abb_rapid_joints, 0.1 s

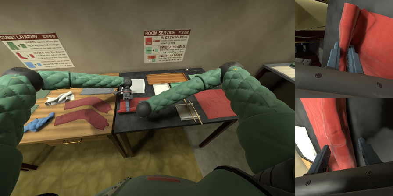R joints 82 33 -112 132 30 -88 20, 595 -32 838, 62 -1 -79, -79 0 -62, 60. L joints 86 31 -112 97 129 -92 -32, 602 79 835, -79 1 -62, 62 -1 -79, 15. Torso joints 670. Base. Head -7 46. Camera 145 -10 1430, 68 -8 -72, -12 -99 0
T_ROB_R: MoveAbsJ [82.5,32.6,-111.8,132.3,30.1,-87.7,19.8], vmax, fine, tool0;
T_ROB_R: g_MoveTo 59.6;
T_ROB_L: MoveAbsJ [85.8,30.6,-111.5,96.7,129.2,-91.9,-31.7], vmax, fine, tool0;
T_ROB_L: g_MoveTo 15.1;
Set_torso [670.1];
Set_base [0.0,0.0,0.0];
Set_head [-7.0,45.8];

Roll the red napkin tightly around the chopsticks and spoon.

T_ROB_R: MoveAbsJ [82.3,32.7,-111.8,132.2,29.9,-87.3,19.8], vmax, fine, tool0;
T_ROB_R: g_MoveTo 51.8;
T_ROB_L: MoveAbsJ [85.8,30.6,-111.5,96.7,129.3,-91.8,-31.8], vmax, fine, tool0;
T_ROB_L: g_MoveTo 12.1;
